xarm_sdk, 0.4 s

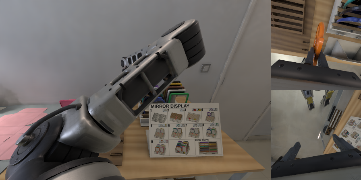R 323 -109 405, 0 0 -100, 0 100 0, 110. L 332 483 286, 0 0 -100, 83 -56 0, 15. Base. Head 55 25. Camera 93 76 563, 52 74 -42, 82 -57 0
right.set_servo_cartesian([323.4, -109.3, 404.7, 179.9, 0.0, 180.0])
right.set_gripper_position(850)
left.set_servo_cartesian([332.4, 483.2, 285.5, -179.9, 0.3, 55.7])
left.set_gripper_position(116)
base.move(0.0, 0.0, 0.0)
head.move(55.1, 25.0)

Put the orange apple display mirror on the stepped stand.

right.set_servo_cartesian([323.5, -109.5, 404.6, 179.9, 0.0, 180.0])
left.set_servo_cartesian([396.7, 457.4, 296.1, -180.0, 0.3, 23.1])
left.set_gripper_position(0)
base.move(0.1, -0.1, 0.0)
